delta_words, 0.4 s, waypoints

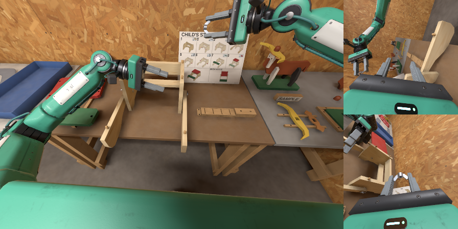R 127 144 501, -80 28 52, 5 -85 53, 39. L -33 280 383, 95 25 -16, -25 97 -2, 55. Base. Camera 537, 0 77 63, 100 0 0

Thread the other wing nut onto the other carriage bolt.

R left 1 away 1 tipright 1 close 10 L left 1 tipaway 0 B500500500
